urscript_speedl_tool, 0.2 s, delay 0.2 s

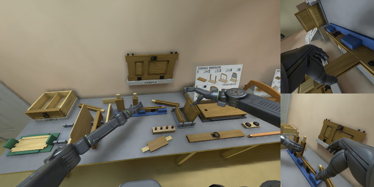R 286 409 390, -56 82 11, -46 -42 78, 71, tips 13 -2 105, 18 81 105, 3 81 105, -11 81 102, -23 80 90. L -36 579 479, -5 31 95, -100 -4 -4, 55, tips 12 -5 104, 17 -73 105, 3 -72 105, -11 -72 102, -24 -75 92. Base. Head -5 43. Camera 714, 0 68 73, 100 0 0

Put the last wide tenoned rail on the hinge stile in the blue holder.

speedl(in_tool([0.002, -0.001, -0.001, 0.00, 0.00, 0.00]), a=5) # right
rq_move(30) # right
set_thumb([0.000, 0.000, 0.000]) # right
set_index([0.000, 0.000, 0.000]) # right
set_middle([0.000, 0.000, 0.000]) # right
set_ring([0.000, 0.000, 0.000]) # right
set_little([0.000, 0.000, 0.000]) # right
speedl(in_tool([0.001, 0.001, -0.003, 0.00, 0.00, 0.00]), a=5) # left
rq_move(83) # left
set_thumb([0.000, 0.000, 0.000]) # left
set_index([0.000, 0.000, 0.000]) # left
set_middle([0.000, 0.000, 0.000]) # left
set_ring([0.000, 0.000, 0.000]) # left
set_little([0.000, 0.000, 0.000]) # left
set_base([0.000, 0.000, 0.00])
set_head([0.00, 0.00])
